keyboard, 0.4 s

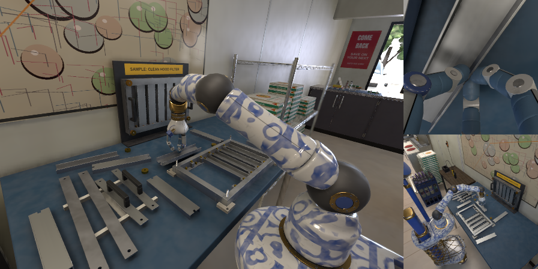R -83 397 744, 1 100 0, -72 0 70, 0, tips 0 -9 146, 5 4 145, -6 4 145. Base. Camera 1301, 3 39 92, 100 -7 0

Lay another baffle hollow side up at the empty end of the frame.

> d16 r48 s16 k1 e10 z9
